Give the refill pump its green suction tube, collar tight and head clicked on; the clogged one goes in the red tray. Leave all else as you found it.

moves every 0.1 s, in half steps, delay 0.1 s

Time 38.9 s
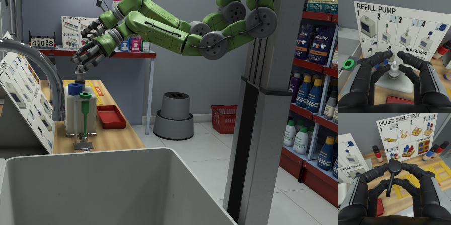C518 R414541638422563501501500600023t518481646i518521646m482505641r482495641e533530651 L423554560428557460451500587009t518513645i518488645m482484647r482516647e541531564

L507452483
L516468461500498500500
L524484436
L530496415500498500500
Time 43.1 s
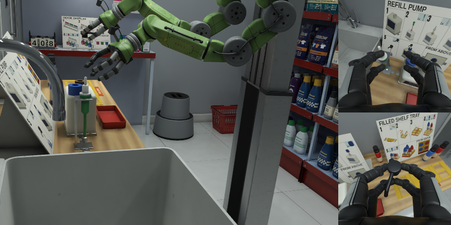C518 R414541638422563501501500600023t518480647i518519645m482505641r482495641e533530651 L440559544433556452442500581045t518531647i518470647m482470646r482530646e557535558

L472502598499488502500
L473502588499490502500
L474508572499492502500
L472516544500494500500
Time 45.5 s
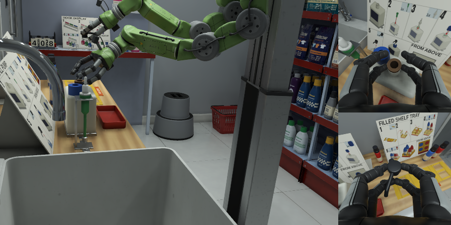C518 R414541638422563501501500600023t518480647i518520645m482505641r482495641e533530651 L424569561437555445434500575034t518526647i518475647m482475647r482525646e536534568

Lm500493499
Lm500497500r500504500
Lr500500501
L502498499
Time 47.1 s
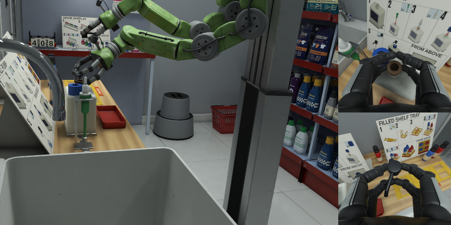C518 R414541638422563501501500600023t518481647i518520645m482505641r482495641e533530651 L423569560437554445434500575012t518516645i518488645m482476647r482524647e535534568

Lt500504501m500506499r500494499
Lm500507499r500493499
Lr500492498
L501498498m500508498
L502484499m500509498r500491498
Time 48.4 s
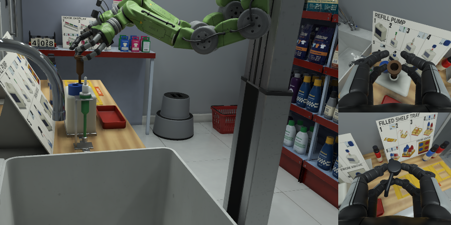C518 R414541638422563501501500600023t518481647i518520645m482505641r482495641e533530651 L423541560437554445434500575024t518520646i518480647m482477647r482524647e533526568

Rt500537479i499452467 L502394501500498500500m500514496
Ri499452468 L508420507504490499500m500514495r500485495
Ri499452468 L516448517509482497500m500515495
Ri499452468 L526478531518468495500r500484495
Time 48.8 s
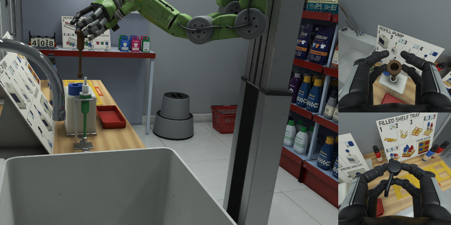C518 R414541638422563501501500600023t518481647i518520645m482505641r482495641e533530651 L425524562441557443430498571024t518520646i518480647m482477647r482524647e528518571

Ri499452468 L537502543525454493500m500515495r500483494
Ri499452468 L544518553530444492500m500516495
Ri499452468 L548526556532440491500r500482494
Ri499452468 L548534554532440491500m500517494r500482494
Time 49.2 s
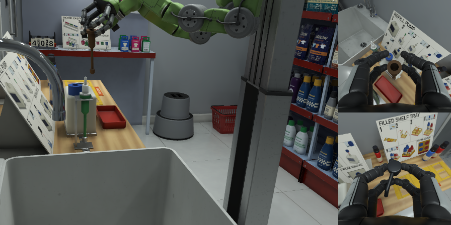C518 R414541638422563501501500600023t518481647i518520645m482505641r482495641e533530651 L434527572466571439408491539024t518520646i518480647m482477647r482523647e520509579

Ri499452468 L547546552532440491500
Ri499452468 L543564544532442491500m500518494r500481493
Ri499452468 L537578536530446490500r500480493
Ri499452468 L528590525525456493500m500519494
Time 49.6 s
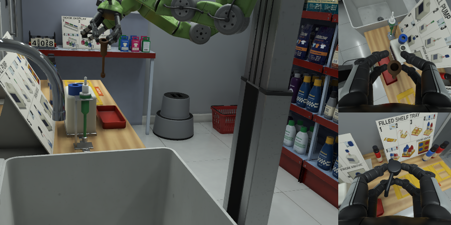C518 R414541638422563501501500600023t518481647i518520645m482505641r482495641e534530651 L443540583495585448400492497024t518520646i518480647m482477647r482523647e514503582

Ri499452468 L519594518521466494500r500479493
Ri499452468 L517596513518472495500m500520493
Ri499452468 L515592511516474496500r500478492
Ri499452468 L514574508513480498500m500521493
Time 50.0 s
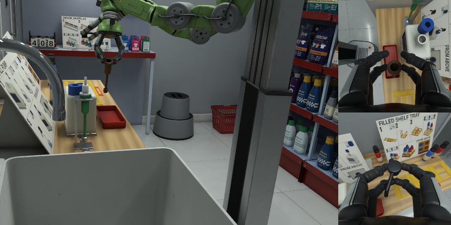C518 R414541638422563501501500600023t518481647i518520645m482505641r482495641e534530651 L447561587509591460404498473024t518520646i518480647m482477647r482523647e511514581

Ri498452468 L509550505509486498500
Ri498452468 L506524502506492500500r500477491
Ri498452468 L504506499m500522492
Ri498452468 Lr500476491
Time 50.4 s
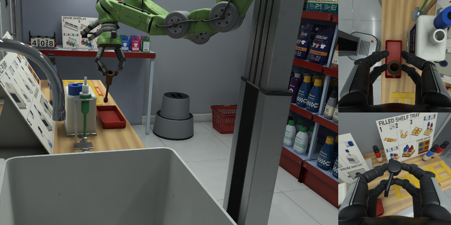C518 R414541638422563501501500600023t518481647i518520645m482505641r482495641e534530651 L448568588513593465406500467024t518520646i518480647m482477647r482523647e511518580

Ri498452468 Lm500523492
Ri498452468 Lr500475491
Ri498452468 Lm500524491
Ri498452468 L502506499r500475490
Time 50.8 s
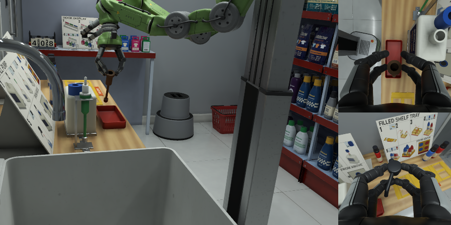C518 R414541638422563501501500600023t518481647i518520645m482505641r482495641e534530651 L448568588513593465406500467024t518520646i518480647m482477647r482523647e511518580

Ri498452468 L504524501m500525491r500474490
Ri498452468 L506540502e504520501
Ri498452468 L507550498r500473490
Ri498452469 L507552492m500526490
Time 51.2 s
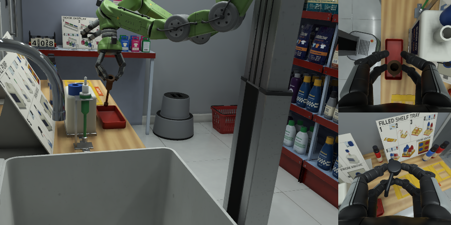C518 R414541638422563501501500600023t518481647i518520645m482505641r482495641e534530651 L448576588513593465406500467024t518520646i518480647m482477647r482523647e511522580

Ri498452469 L511546478r500473489
Ri498452469 L515542465m500527490r500472489
Ri498452468 L519550451
Ri498452468 L521558446m500528489
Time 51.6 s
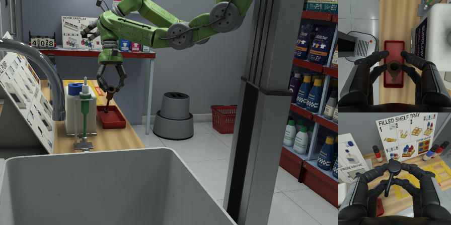C518 R414541638422563501501500600023t518481647i518520646m482505641r482495641e534530651 L450586582513593465406500467024t518520646i518480647m482477647r482523647e515529576

Ri498452468 L520568448r500471488
Ri498452469 L517570457
Ri498452469 L514570469m500529489
Ri498452469 L509560478t500504500i500495500m500525490r500475489
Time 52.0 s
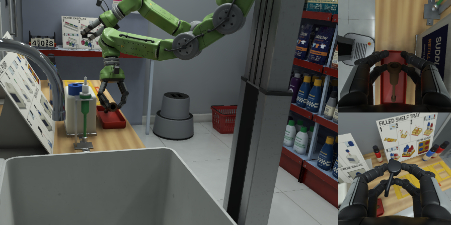C518 R414541638422563501501500600023t518481647i518520646m482505641r482495641e533530651 L454601572513593465406501467024t518520646i518480647m482477647r482522647e519536571

Ri498452469 L506544487m500524490
Ri498452469 L504528493t500504500r500476489
Ri498452469 Lt500508500i500493500m500518492r500482491
Ri498452469 Lt500508500i500492500m500514492r500485492
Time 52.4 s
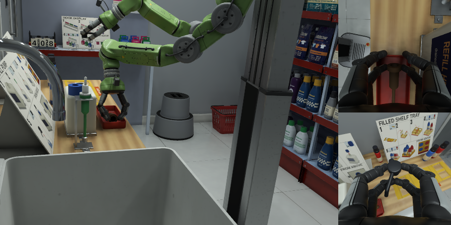C518 R414541638422563501501500600023t518481647i518520646m482505641r482495641e534530651 L454608570513593465406500467035t518526647i518474647m482477646r482523646e520538570

Ri498452469 Lm500513493r500487493
Ri498452469 Lm500511494r500488494
Ri498452469 Lm500510496r500490496
Ri498452469 Lm500508497r500492497
Ri498452469 Lm500507498r500493498
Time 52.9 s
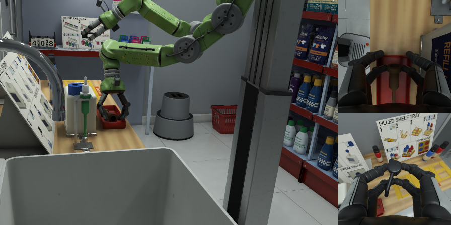C518 R414541638422563501501500600023t518481647i518520646m482505641r482495641e534530651 L454608570513593465406500467048t518532647i518468647m482477644r482523644e520538570

Ri498452469 Lm500505499r500495499
Ri498452469 Lm500503500r500496499
Ri498452469 Lm500502501r500498500
Ri498452469 Lm500501501r500499500
Rt500537478i498452469 Lm500500501r500501501
Ri498452469 Lm500498501r500502501
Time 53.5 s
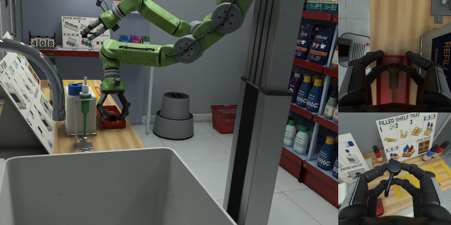C518 R414541638422563501501500600023t518481647i518520646m482505641r482495641e534530651 L454608571513593465406500467048t518532647i518468647m482475645r482524644e520538570

Ri498452469 Lm500497501r500503501
Ri498452469 Lm500495501r500505501
Ri498452469 Lm500495500r500506501
Ri498452469 Lm500496500
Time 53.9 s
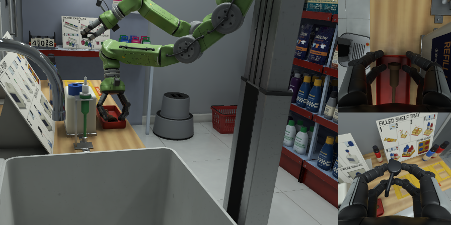C518 R414541638422563501501500600023t518481646i518520646m482505641r482495641e534530651 L454608571513593465406500467048t518532647i518468647m482471647r482528646e520538570

Ri498452469
Ri498452469
Ri498452469
Ri498452469
Ri498452469
Ri498452469 L502484501
Ri498452469 L502466499
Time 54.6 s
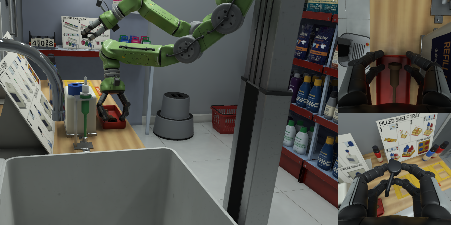C518 R414541638422563501501500600023t518481646i518520646m482505641r482495641e534530651 L454608570513593465406500467048t518532647i518468647m482469646r482531646e520538570

Ri498452469 L502444499
Ri498452469 L502426499
Ri498452469 L501410496496508501500
Ri498452469 L503404489491518502500
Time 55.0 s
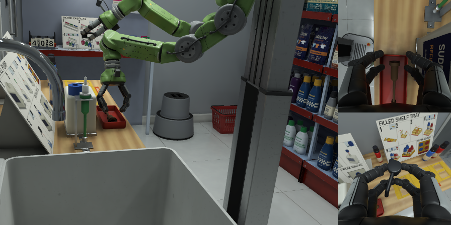C518 R414541638422563501501500600023t518481646i518520646m482505641r482495641e534530651 L454595570511593465405499468048t518532647i518468647m482469646r482531646e522536570

Ri498452469 L504406478484534504500
Ri498452469 L503410470477548508500
Ri498452469 L503420461472556508500
R505498497i498452469 L503428457470558508500
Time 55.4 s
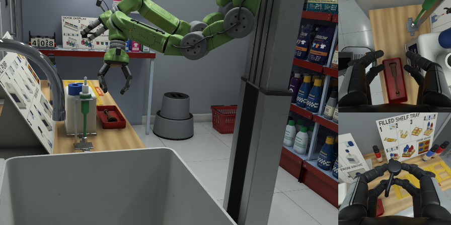C518 R414541638422563501501500600023t518481646i518520646m482505641r482495641e533530651 L454575565495588453400492495048t518532647i518468647m482469646r482531646e530535569

R509498490500494500500i498452469 L499440448470558508500
R517500480500488500500i498452469 L495452440472560508500
R527500466500482500500i498452469 L494464431472560510500
R536502457500476500500i498452469 L492474422472560510500
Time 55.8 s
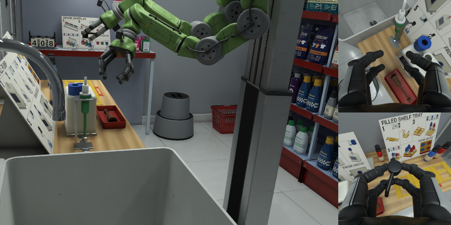C518 R416542635423563497495500600023t518481646i518520646m482505641r482495641e536530652 L453563554467577445409490539048t518532647i518468647m482469646r482531646e545540563

R542500452500472500500i498452469 L490482415472560510500
R542500452501470498500i498452469 L486490414472560510500
R540502451501470498500i498452469 L481500419476552511500
R537502455499472498500i498452469 L475510430480542511500
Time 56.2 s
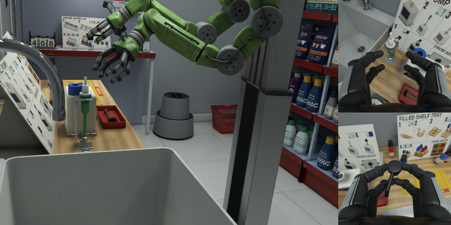C518 R425542625425564481475499597023t518481646i518520646m482505641r482495641e542531653 L449560536440564451434496575048t518532647i518468647m482469646r482531646e560544557

R530502463499478498500i498452469 L470520447488528507500
R522500475500484500500i498452469 L469528464493514504500
R512500487500490500500i498452469 L468530474
Ri498452469 L470530481t500498500i500503500m500502500r500498500
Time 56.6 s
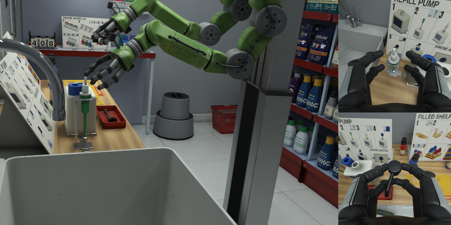C518 R430542617429564471461499592023t518481646i518520646m482505641r482495641e544531653 L442564526430558457448500585048t518532647i518468647m482469646r482531646e560546557

Ri498452469 L474528484t500492500i500508500m500507500r500493500
Ri498452469 L479524485t500494500i500505500m500505500r500495500
Ri498452469 L488512492t500496499i500507498m500506499r500494499
Ri498452469 L497504497t500499500i500502500m500501500r500499500
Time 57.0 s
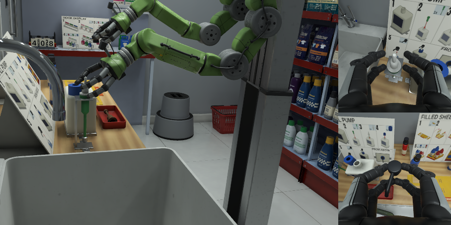C518 R430543617430564470461500592023t518481646i518520646m482505641r482495641e544531653 L437570523430557457448500585036t518526647i518473647m482474646r482526646e556546556

Ri498452469 Lt500496500i500505500m500504500r500496500
Ri498452469
Ri497452469 Lt500496500i500504500m500504500r500496500
Ri497452469 Lt500499499i500503499m500504499
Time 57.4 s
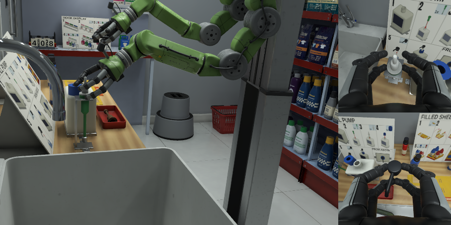C518 R431542617430564470461500592023t518481646i518520646m482505641r482495641e544531653 L436570522430557457448500585028t518522646i518478646m482476647r482524646e556546556

Ri497452469 Lt500495498i500508497m500510497r500490497
Ri497452469 L503500503t500491497i500514495m500516495r500484495
Ri497452469 Lm500516495
Ri497452469 Lr500484495
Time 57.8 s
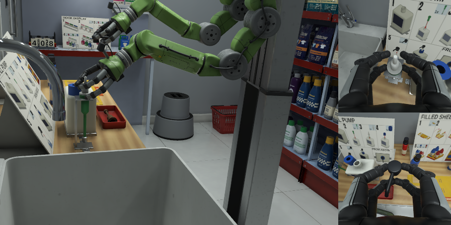C518 R430543617430564470461500592023t518481646i518520646m482505641r482495641e544531653 L436570523430557457448500585010t518515644i518488643m482476646r482523646e556546556

Ri497452469 Lt500507503i500489504m500504500r500497500
Ri497452469 Lr500496500
Rt501537478i497452469 L504492501m500505500
Ri497452469 L502476501m500506500r500495500
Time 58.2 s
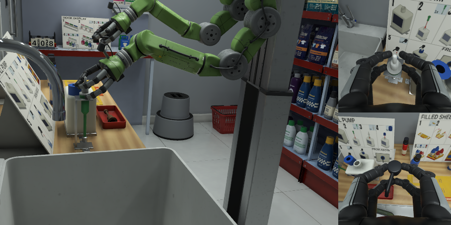C518 R431542617430564470461500592023t518481646i518520646m482505641r482495641e544531653 L436570523430557457448500585021t518519646i518482646m482476647r482524647e556546556

Ri497452469 L500460500m500507499r500494499
Rt499537478i497452469 L500450500m500507499r500493499
Ri498452469 L502444501m500508498r500492498
Ri498452469 L502428501
